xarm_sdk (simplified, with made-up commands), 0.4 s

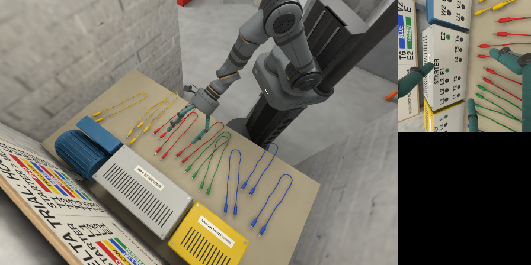R 584 194 164, 72 32 -61, 3 -90 -44, 128. Base. Camera 603 532 831, -13 -43 -90, -97 25 3
arm.set_servo_cartesian([583.9, 194.4, 164.2, -144.1, -41.0, -23.7])
arm.set_gripper_position(850)
base.move(0.0, 0.0, 0.0)

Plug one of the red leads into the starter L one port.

arm.set_servo_cartesian([547.1, 239.1, 177.7, -141.5, -45.7, -16.7])
base.move(-0.1, -0.1, 0.0)
